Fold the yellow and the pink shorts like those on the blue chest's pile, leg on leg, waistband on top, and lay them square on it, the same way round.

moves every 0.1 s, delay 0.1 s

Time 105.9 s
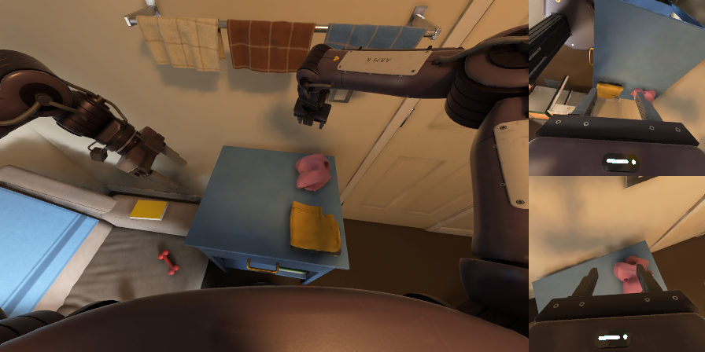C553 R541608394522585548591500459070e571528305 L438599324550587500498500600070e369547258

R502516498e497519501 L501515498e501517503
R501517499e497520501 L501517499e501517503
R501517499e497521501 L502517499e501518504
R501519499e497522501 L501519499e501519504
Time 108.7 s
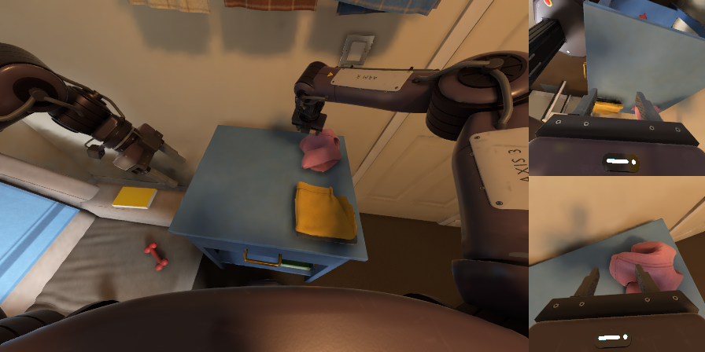C553 R541621396522585548591500459065e569537308 L438597324550587501498500600070e369545258

R501520502
R502520502
R502519501
R501517502
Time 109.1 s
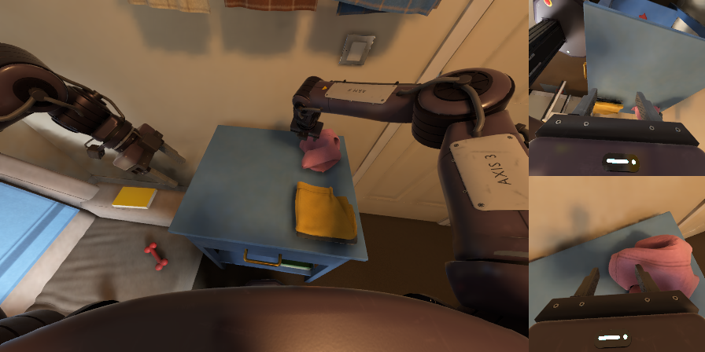C553 R541630398522585548591500459065e567542310 L438597324550587501498500600070e369545258

R501516501
R501514501e496515502
R501512501e497516502
R502510501
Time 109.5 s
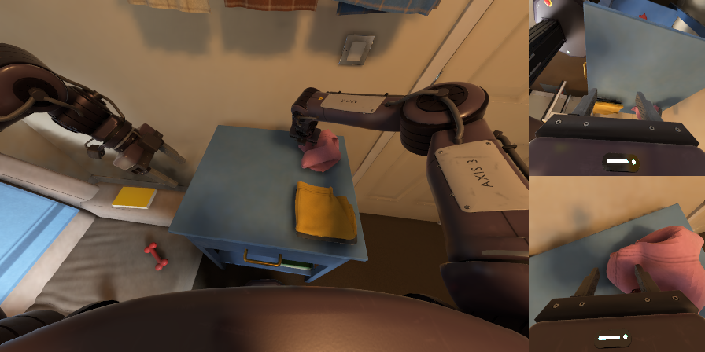C553 R541637399522585548591500459065e566547310 L438597324550587501498500600070e369545258

R502508500
R502505499
R501502499
hold
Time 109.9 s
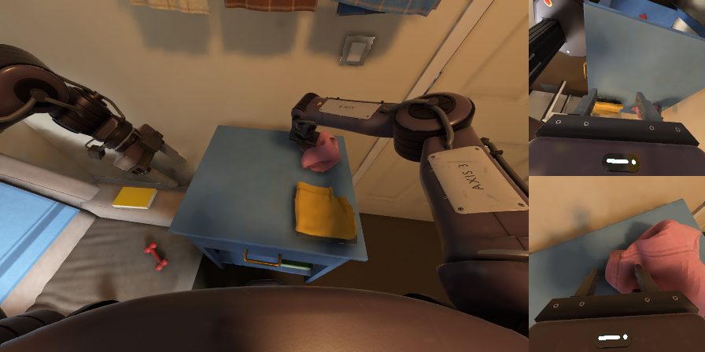C553 R541640399522585548591499459065e566549311 L438597324550586501498500600070e369546258

hold
R501501499500500501460
R501501499500500501460
R501501499500500501460
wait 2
